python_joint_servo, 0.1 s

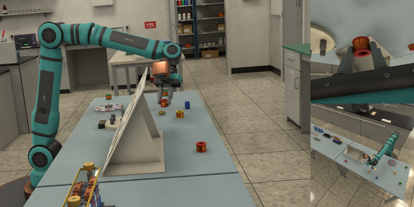R joints 17 8 100 -35 83 111, 631 -307 99, -29 -51 -81, 87 -50 0, 33. Base. Camera 421 -1960 488, 10 97 -23, 99 -12 -8
arm.servo_j([0.296, 0.131, 1.740, -0.613, 1.447, 1.929])
arm.gripper.move(0.033)
base.move(0.000, 0.000, 0.000)

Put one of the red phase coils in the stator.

arm.servo_j([0.255, 0.023, 1.871, -0.599, 1.455, 1.972])
arm.gripper.move(0.023)
